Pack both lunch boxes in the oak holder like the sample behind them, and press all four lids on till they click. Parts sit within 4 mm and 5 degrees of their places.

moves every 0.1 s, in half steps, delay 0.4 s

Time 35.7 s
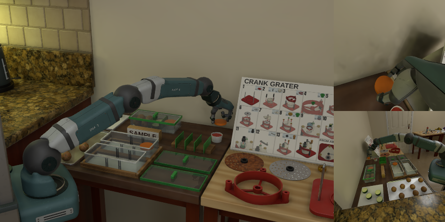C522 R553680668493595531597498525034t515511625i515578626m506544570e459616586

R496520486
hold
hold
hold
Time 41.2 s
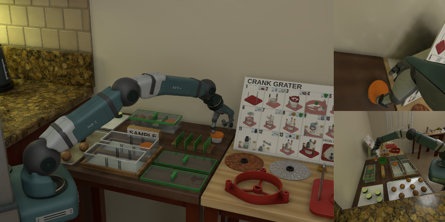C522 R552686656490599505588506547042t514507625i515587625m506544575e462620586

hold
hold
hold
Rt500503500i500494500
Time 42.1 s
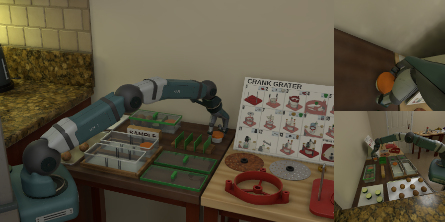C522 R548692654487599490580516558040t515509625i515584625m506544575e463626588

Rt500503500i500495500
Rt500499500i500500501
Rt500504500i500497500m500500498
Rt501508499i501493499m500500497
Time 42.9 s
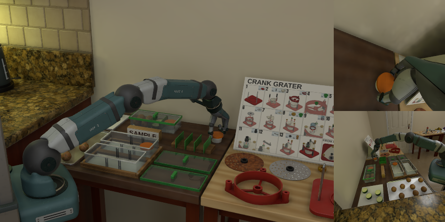C522 R548692654487599490580516558032t515513625i515576626m506544574e463626588

R491416495497496499500m500500497
R465418480488478498500
R438438465480462498500m500500497
R417464452475450497500
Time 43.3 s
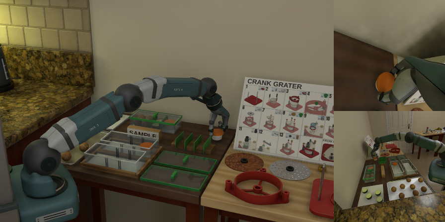C522 R548686654487599490580516558030t515514624i516574625m506544570e462624588

R410486447473444498500m500500497
R407498444471440499500
R407500444474440500500
R405500445474440500500m500501498
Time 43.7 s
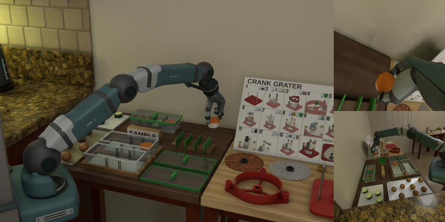C522 R540671649492597479568521570030t515514624i516574625m506544566e454608583

R404502443475438502500
R403502441475438502500
R403502441477438503500
R403502441480438504500
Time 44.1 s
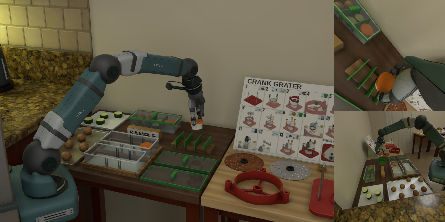C522 R523670638505592462539533586030t515514624i516574625m506544564e445595578

R405502440480438504500
R405502440481436506500
R405502440481436506500
R405502438483436507500
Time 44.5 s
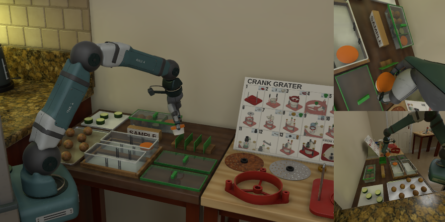C522 R502670624527585454494549587031t515514624i516574625m506545563e428581568

R406502437484438509500
R412504440486440508500
R418508445487444510500
R436514457490458508500
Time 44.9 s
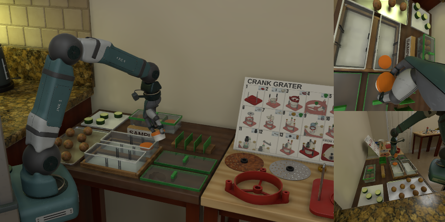C522 R485670613543580459460558571031t515514624i516574625m506545563e418576560

R460516471493472505500
R481512486497486503500
hold
hold
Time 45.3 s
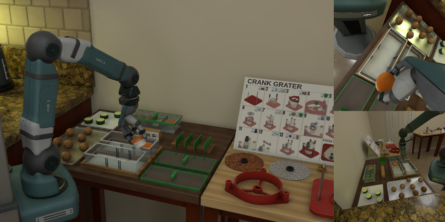C522 R465671600555579474430561538031t515514624i516574625m506545563e404572548

R500500500
R499504498
R497520499
R498538501
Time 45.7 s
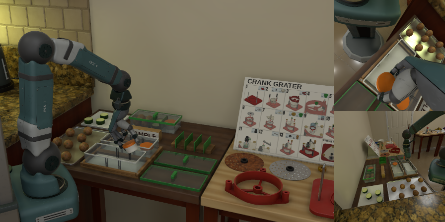C522 R461673598556580478426560530031t515514624i516574625m506545563e403572546

R498550501
R498552501
R498544501
R498534501
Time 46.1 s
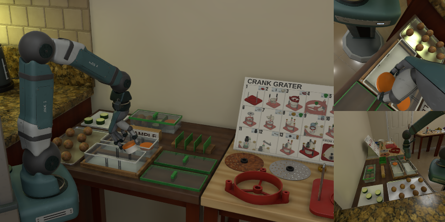C522 R461675598556580478426560530031t515514624i516574625m506545563e404572547

R498518501
R500504500500500500500
hold
R500500500
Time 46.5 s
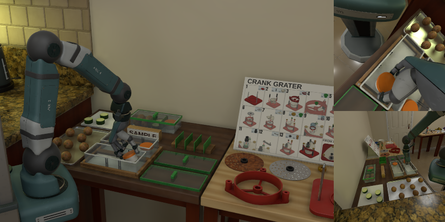C522 R461686598556580477426560530031t515514624i516574625m506545563e409573553

Rt500507499i500494499
Rt500502500i500498500
Rt500499500i500501500
Rt500497500i500503500
Rt500495500i500505500
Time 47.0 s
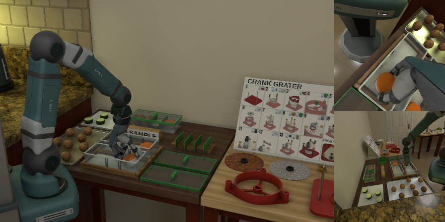C522 R461688598556580477426560530031t515514624i515574625m506545563e409573553

Rt500494500i500509500m500499505
Rt500496500i500506500m500499506
Rt500499500m500500506
Rt500502500i500504500m500500506
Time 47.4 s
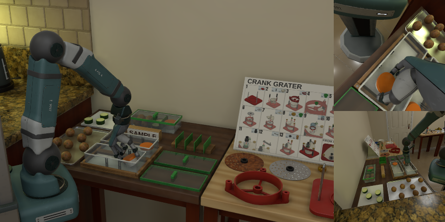C522 R461688598556580477426560530034t515512624i515577625m506545563e409573553

Ri500505500m500500506
Rt500502500
Ri500506500
hold
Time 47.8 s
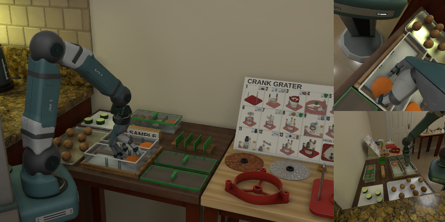C522 R461688598556580477426560530040t515507624i515581625m506544569e409573553

R500498500i499507500
R494484502
R489466505i499507499
R494442507i500501500
R507428512i500497500
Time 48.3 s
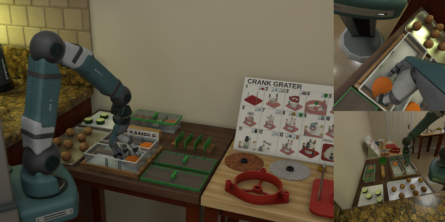C522 R461688598556580477426560530038t515509624i515581625m506544574e409573553

R532438534i501496500
R555462557
R571484570
R572498572i500499500
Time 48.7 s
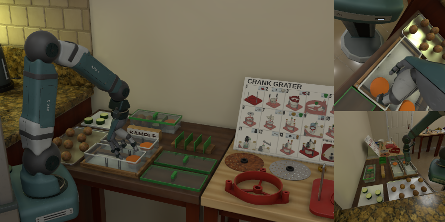C522 R460679599556580477426560530041t515510624i515588625m506544574e404572548

R567506567
R560514559
R538528538
R514540513
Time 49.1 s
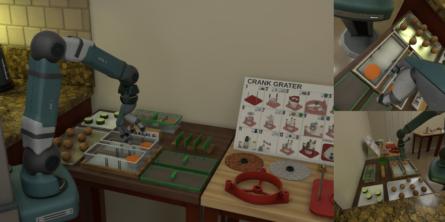C522 R469671609555580477426560530039t515510624i515584625m506544574e411574556

R500534500
R497520499
R498510501
R499504503
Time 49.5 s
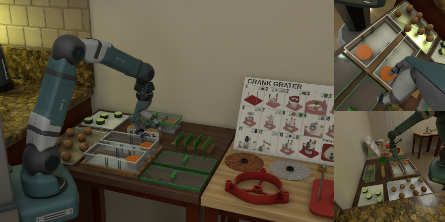C522 R482676622555580477426560530039t515510624i515584625m506544574e422579568

R497502503
R498502505i499503500
hold
R500500500i499505501
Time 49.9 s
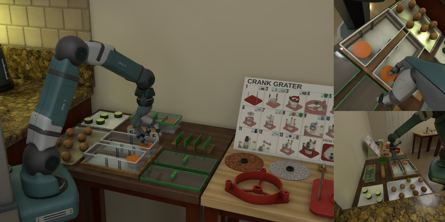C522 R481679622556580477426560530038t515510624i515582625m506544574e423580569

R500492500
R500484500i499506500
R500488500
Ri500499500
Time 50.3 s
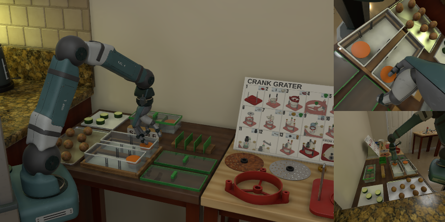C522 R481680622556580477426560530037t515510624i515581625m506544574e423580569

hold
hold
R497480508500504500500i501499500
R491462521502508499500
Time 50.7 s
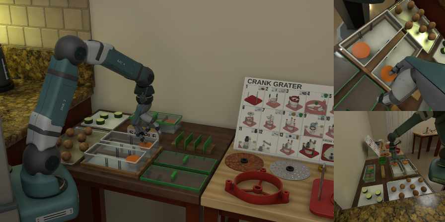C522 R481677622556580477426560530040t515510624i514587625m506544574e422580569

R478458551505520496500
R467466577508532494500
R460480595511540495500
R458492602514544496500
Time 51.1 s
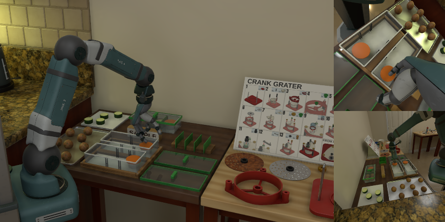C522 R480675624555580476427560531039t515510624i515584626m506544574e421579568

R457498605516544497500
R457500603517544499500
R457500603518544501500
R457502603516544502500
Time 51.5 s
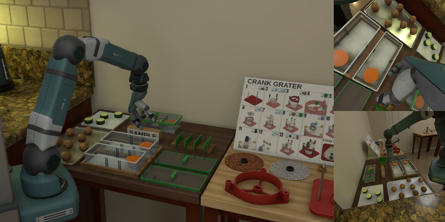C522 R474669637552580470436560548039t515510624i515584626m506544574e420580573

R457502603517542504500
R457500603519542505500
R457500603520544507500
R457500603519542509500
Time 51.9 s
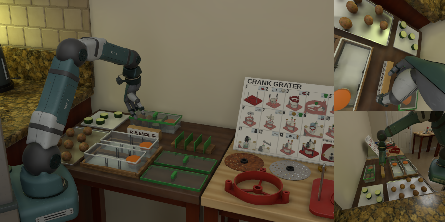C522 R464668661540584463459553575039t515510624i515584626m506544574e420587586

R457500603519542509500
R458500602520542511500
R458504600521542513500
R459514598519540514500
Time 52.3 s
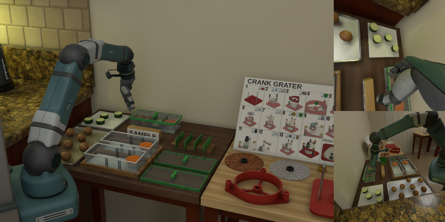C522 R456669680527589463480543588039t515510624i515584626m506544574e419593594

R463536587518534512500
R469556572515528511500
R482562545509518507500
R491556521506510504500
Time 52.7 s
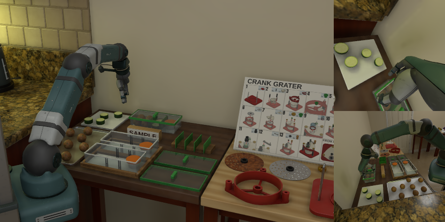C522 R447669702509595470506530595039t515510624i515584626m506544574e418604605

R497534508
R498512501
hold
hold
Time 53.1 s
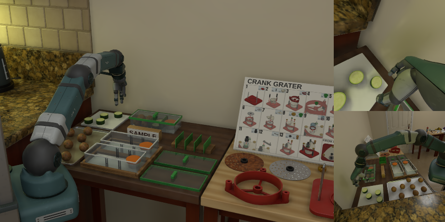C522 R440680717495598479523522595039t515510624i515584626m506544574e417617614

R496518500
R493534499
R493540499
R497534499
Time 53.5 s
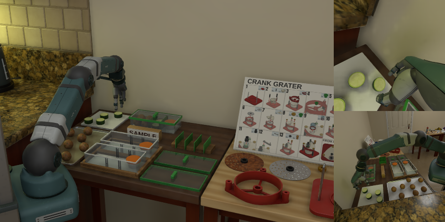C522 R439683718495598480524521595039t515510624i515584626m506544574e417617614

R500520500
hold
hold
hold
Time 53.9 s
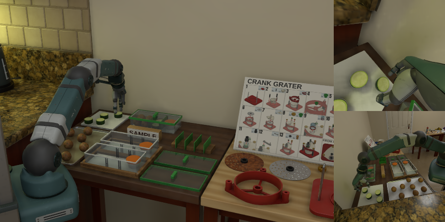C522 R438689717494598480524521595039t515510624i515584626m506544574e417618615

Rt500505500i500496500
hold
Ri500496500
Rt500504500i500500499
hold
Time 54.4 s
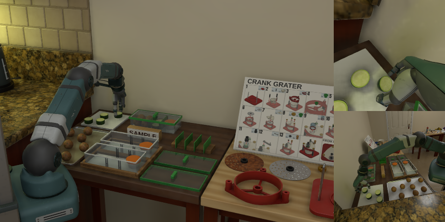C522 R438691718495598480524521595039t515510624i515584626m506544574e417618615

Rt500503500
Rt500504500
Ri500500501
Rt500504500
Rt500504500
hold
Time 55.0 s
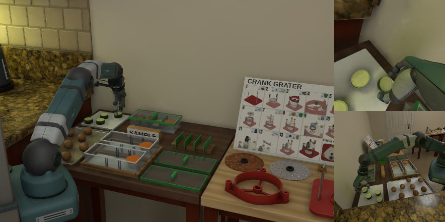C522 R438691718494598480524521595031t515517624i515581625m506544574e417618615

Rt500503500
Rt500503500
Rt500503500
Rt500504500
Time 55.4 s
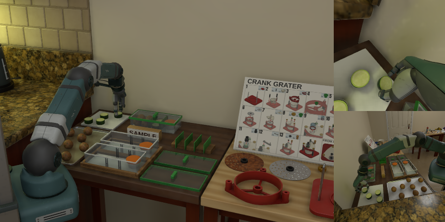C522 R438691718494598480524521595027t515521624i515582626m506544574e417618615

hold
Rt500504500
Rt500503500
Rt500504500
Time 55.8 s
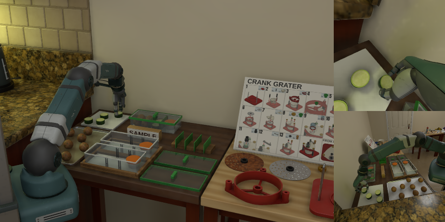C522 R438691718494598480524521595023t515524624i515582626m506544574e417618615

Rt500500499i500498499
R500502500t500504498i500494499m500500498
Ri500493499m500500497
R499490498t500505499m500500497
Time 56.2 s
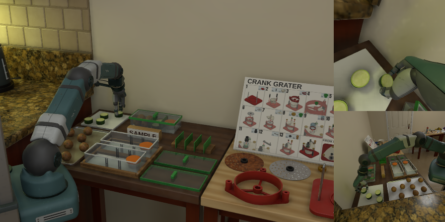C522 R438691718495598480524521595019t516528625i515582626m506544574e417618615

R499472498m500500497
R501444497m500500497
R501416497500498500500t500505499m500500497
R504410479496490495500m500500497
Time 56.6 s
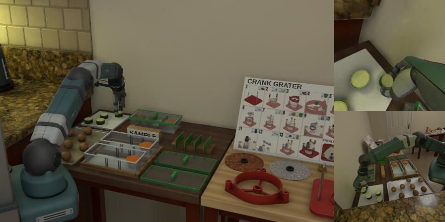C522 R438691718494598480524521595018t516529624i515580625m506544571e417618615

R509424449490478491500m500500497
R514448420484466487500
R518472403481458486500m500501498
R519492396479456487500
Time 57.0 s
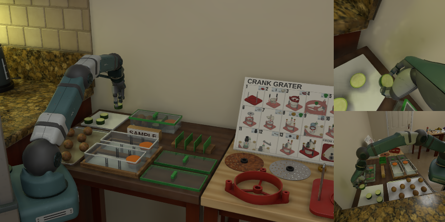C522 R438676716496598479522521595018t515529624i515580625m506544568e416613612

R520500394479454487500
R520500392480452489500
R521500391481452491500
R521502391479454491500
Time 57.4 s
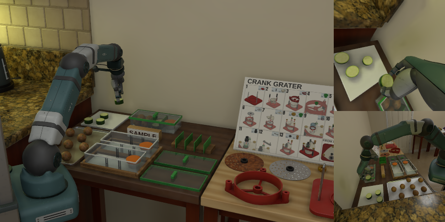C522 R442669697513594468498532595018t515529624i515580625m506545565e416599601

R521502391480452493500
R521502391481452495500
R521502389481452497500
R522502389482452499500
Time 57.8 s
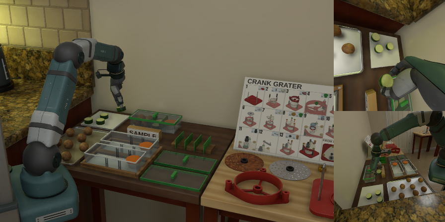C522 R447668674532588464470545584018t515529624i515580625m506545565e415588589

R522502389483452501500
R521506391484452503500
R521512396484454504500
R518522414486462504500
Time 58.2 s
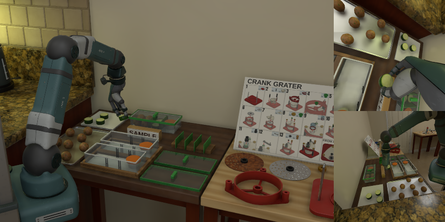C522 R452669651547582468445556562018t515529624i515580625m506545565e413580576

R513532443491474504500
R507530471494486502500
R502516488
R501504497
